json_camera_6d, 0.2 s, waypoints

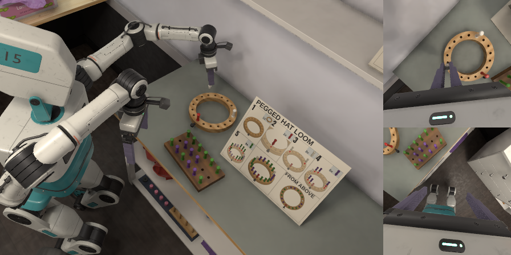R -170 47 1040, -7 61 79, -19 77 -61, 128. L 89 -215 1512, 10 59 80, 12 79 -60, 14. Base. Camera 1178, 8 -61 -79
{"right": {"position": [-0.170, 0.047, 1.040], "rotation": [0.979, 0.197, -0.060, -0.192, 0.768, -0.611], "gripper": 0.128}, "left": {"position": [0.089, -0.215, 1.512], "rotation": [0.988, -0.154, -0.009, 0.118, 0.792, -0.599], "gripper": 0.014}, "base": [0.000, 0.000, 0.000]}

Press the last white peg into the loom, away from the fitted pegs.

{"right": {"position": [-0.170, 0.047, 1.040], "rotation": [0.979, 0.197, -0.059, -0.192, 0.768, -0.611], "gripper": 0.128}, "left": {"position": [0.087, -0.198, 1.533], "rotation": [0.988, -0.152, -0.011, 0.117, 0.801, -0.587], "gripper": 0.000}, "base": [0.000, 0.000, 0.000]}
